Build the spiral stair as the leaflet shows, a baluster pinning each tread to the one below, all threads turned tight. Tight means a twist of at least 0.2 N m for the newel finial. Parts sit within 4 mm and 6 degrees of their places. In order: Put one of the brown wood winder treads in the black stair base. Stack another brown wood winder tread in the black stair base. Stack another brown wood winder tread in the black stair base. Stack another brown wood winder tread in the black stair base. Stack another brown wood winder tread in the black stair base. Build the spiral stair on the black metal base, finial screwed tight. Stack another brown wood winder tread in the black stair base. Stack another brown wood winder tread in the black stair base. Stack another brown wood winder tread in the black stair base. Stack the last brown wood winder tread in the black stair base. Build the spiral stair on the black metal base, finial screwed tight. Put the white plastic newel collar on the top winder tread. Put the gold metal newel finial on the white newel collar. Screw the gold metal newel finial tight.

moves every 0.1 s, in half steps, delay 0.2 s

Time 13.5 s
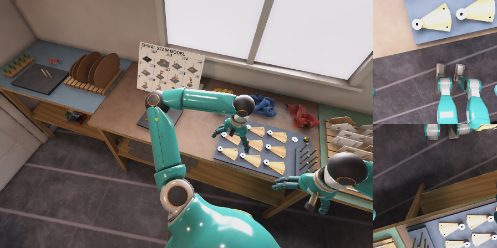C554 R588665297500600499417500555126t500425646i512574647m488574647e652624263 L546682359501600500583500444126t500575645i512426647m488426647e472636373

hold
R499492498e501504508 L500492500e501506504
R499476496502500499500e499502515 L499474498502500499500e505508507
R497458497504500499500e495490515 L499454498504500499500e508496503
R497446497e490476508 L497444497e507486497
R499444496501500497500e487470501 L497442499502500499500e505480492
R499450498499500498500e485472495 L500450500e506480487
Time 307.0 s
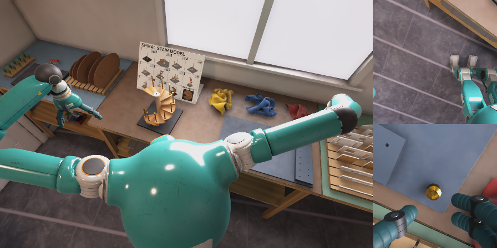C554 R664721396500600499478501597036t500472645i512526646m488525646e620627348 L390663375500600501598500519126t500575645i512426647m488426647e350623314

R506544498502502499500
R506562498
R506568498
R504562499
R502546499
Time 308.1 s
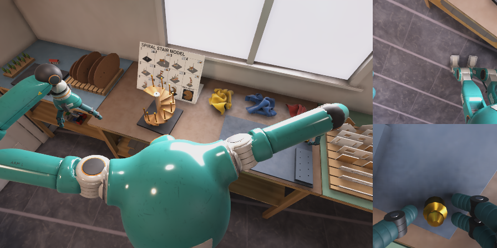C554 R665739396500600500479500598036t500472645i512526646m488525646e619636357 L390663375500600501598500519126t500575645i512426647m488426647e350623314

Rt500508500i500493500m500493500
Rt500504499i500497499m500496499
Rt500509496i500493497m500493497
Rt500515494i500488496m500488496
Rt500515494i500488496
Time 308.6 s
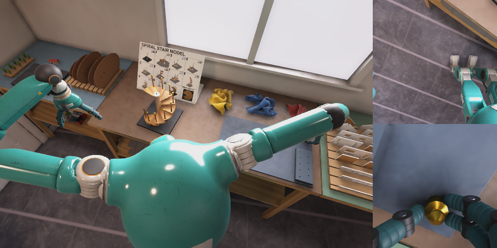C554 R665739396500600500479500598020t500481645i512518646m488517646e619636357 L390663375500600501598500519126t500575645i512426647m488426647e350623314

Rt500515494i500488496m500489496
Rt500510497i500492498m500493498
R500492500
R500484500
R500470500t500510496
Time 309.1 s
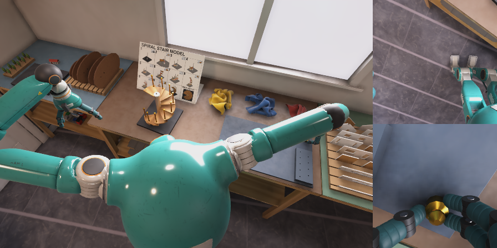C554 R665739396500600500479500598017t500482645i512517646m488516646e619636357 L390663375500600501598500519126t500575645i512426647m488426647e350624314

R496458500501498502500
R464452501501480502500
R431450503500456500500
R400450507499438498500e500456429
R383454507499428498500t500511495i500490496m500491496
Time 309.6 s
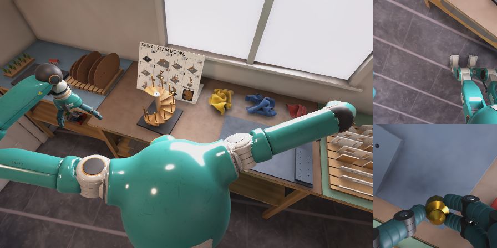C554 R662730396500600500473499596017t500483645i512517646m488516646e620629351 L390663375500600501598500519126t500575645i512426647m488426647e350624314

R377458509500424500500t500512495i500489496m500490496
R374456508500420500500t500514494i500488496m500489496
R374456508500422500500t500515494i500488496m500489496
R374456508498422501500
R374458508498422501500
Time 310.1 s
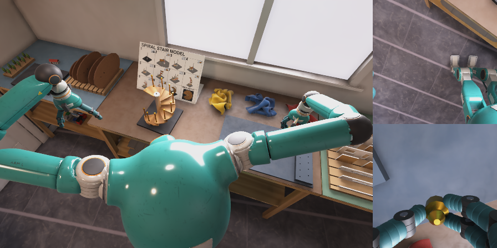C554 R628716398501600501415500553017t500483645i512517646m488516646e619620334 L390663375500600501598500519126t500575645i512426647m488426647e350623314

R375458510499422503500e501506504
R375456510499422503500e504512516
R373456511500422500500
R373456511500424500500
R373458509498422501500
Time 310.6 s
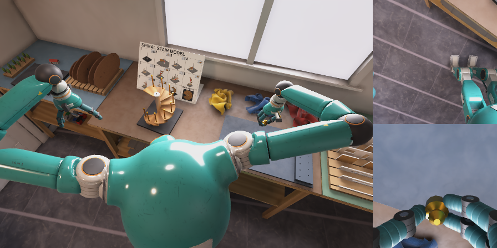C554 R594704401499600501402500481017t500483645i512517646m488516646e619620333 L390663375500600501598500519126t500575645i512426647m488426647e350624314

R374458508499422503500
R375456510499424503500
R373456511500424500500
R373458511500424500500
R373456509498422501500e446504620
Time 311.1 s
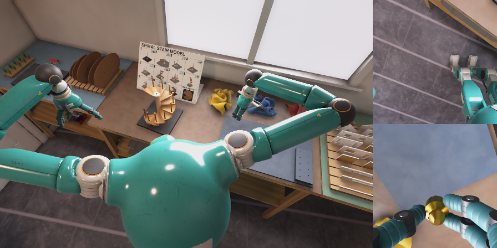C554 R560692403499600500439500420017t500483645i512517646m488516646e617623352 L390663375500600501598500519126t500575645i512426647m488426647e350624314

R373454509498422501500e430496617
R374456508501424502500
R374458508501424502500
R374454508500422500500
R377456509500424500500e389490580
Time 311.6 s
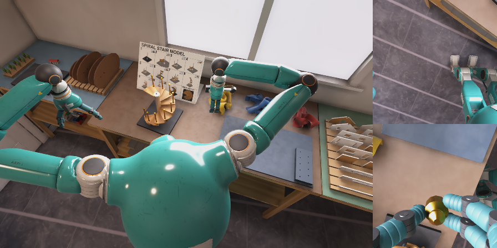C554 R526680406499600499509500400017t500483645i512517646m488516646e601624383 L390663375500600501598500519126t500575645i512426647m488426647e350624314

R387462508500430500500t500510496i500492497m500493498e393488561
R408468506500444500500e411490541
R448482503501466502500
R484494502
Ri500491497m500492497
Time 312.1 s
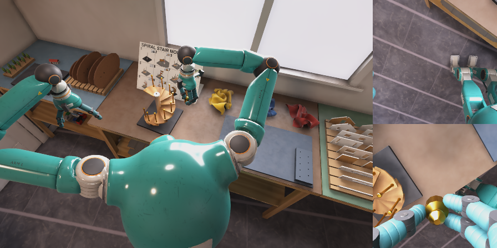C554 R498670408500600499562499422017t500483645i512517646m488516646e572622403 L390663375500600501598500519126t500575645i512426647m488426647e350623314

R502500499
hold
B502503498
B505507496
B509513492
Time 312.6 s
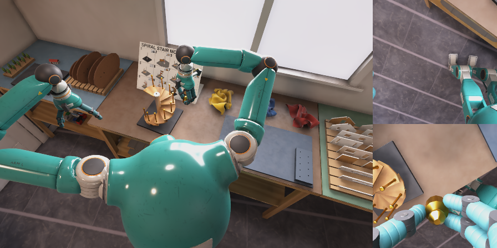C554 R496670408499600499566500425017t500483645i512517646m488516646e571622404 L390663375500600501598500519126t500575645i512426647m488426647e350623314

B513518489
B517522486
B519526484
B522529482
B524532480
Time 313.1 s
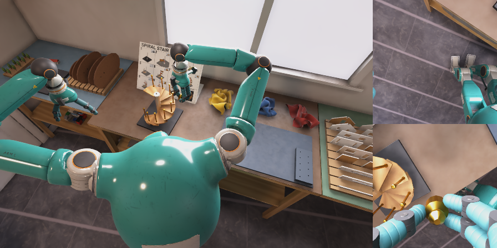C554 R490670412499600499563500422017t500483645i512517646m488516646e565622405 L383663383500600501599500516126t500575645i512426647m488426647e342623322

B525534478
B526535477
B527536477
B527536477
B527535478
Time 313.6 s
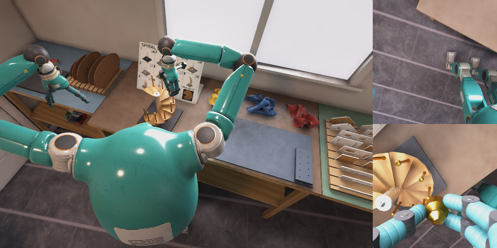C554 R478670421499600499557500418017t500483645i512517646m488516646e553622408 L368663401500600501600500508126t500575645i512426647m488426647e323623343

B526534479
B523532480
B521529481
B519525484
B516521487
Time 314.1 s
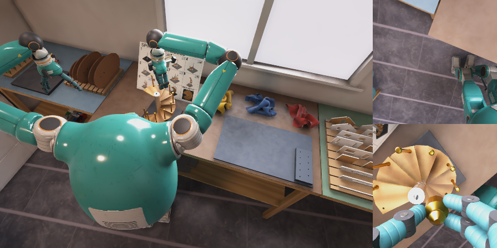C554 R466670432499600499550500413017t500483645i512517646m488516646e539622413 L355663421500600500600500500126t500575645i512426647m488426647e305623367

B512517490
B508512492
B505507495
hold
hold
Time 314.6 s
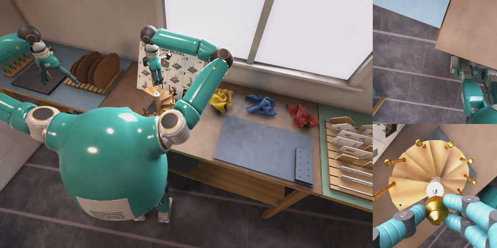C554 R460670438499600499546500411017t500483645i512517646m488516646e532622416 L349663432500600500600500495126t500575645i512426647m488426647e296623381

hold
hold
hold
hold
hold
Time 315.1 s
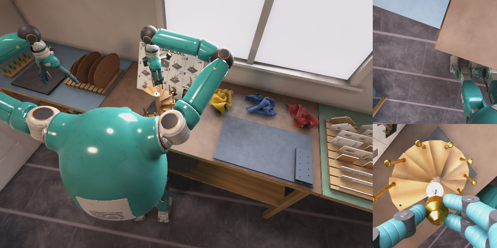C554 R460670438499600499546500411017t500483645i512517646m488516646e532622416 L349663431500600501600500495126t500575645i512426647m488426647e296623382

R497518499
R492538497499500498500
R490550497500500496500
R490552497500500496500
R493550498
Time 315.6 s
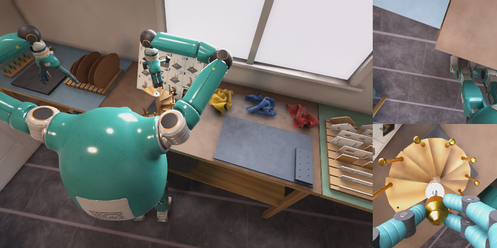C554 R459675437500600499546499411017t500483645i512517646m488516646e531623417 L349663432500600501600500495126t500575645i512426647m488426647e296623382

R496546500
R498534501
R500526500
hold
hold
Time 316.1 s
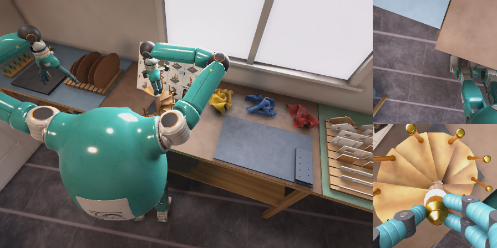C554 R458687437501600499546499411017t500483645i512517646m488516646e530630420 L349663432500600501600500495126t500575645i512426647m488426647e296623382

R501502502t500511496i500490496m500491497
Rt500509497i500491497m500493498
R501502502500502500500t500512496i500489496m500491497
R501502502502516499500t500514494i500488495m500489496e501492497
R503502501503536501500i500487495
R503500501503566501500
R503500501501594502500
